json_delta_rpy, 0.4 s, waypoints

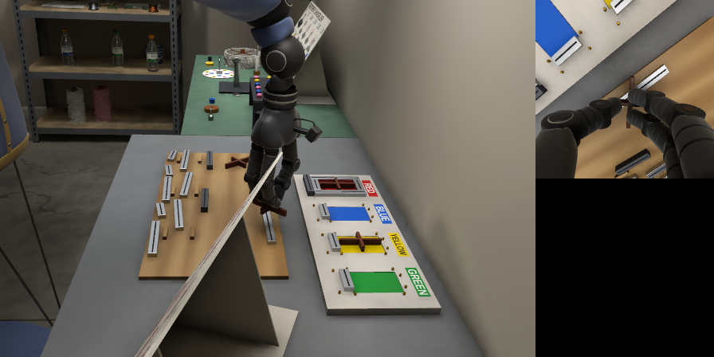R 776 -64 74, -1 0 -100, -50 -87 0, 6, tips 0 -15 177, 15 13 179, -15 13 178. Base. Camera 855 -1009 561, -9 90 -43, 99 12 4

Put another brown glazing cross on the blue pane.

{"arm": {"position": {"x": 105.2, "y": 44.8, "z": -1.8}, "rotation": {"roll": 0.1, "pitch": -0.5, "yaw": 25.4}, "grip": 0.00, "thumb": {"thumb_x": 0.0, "thumb_y": 11.0, "thumb_z": -4.8}, "index": {"index_x": 0.0, "index_y": -8.9, "index_z": -4.1}, "middle": {"middle_x": 0.0, "middle_y": -9.0, "middle_z": -3.8}}, "base": {"forward": -0.2, "left": 0.0, "turn_left": 0.0}}
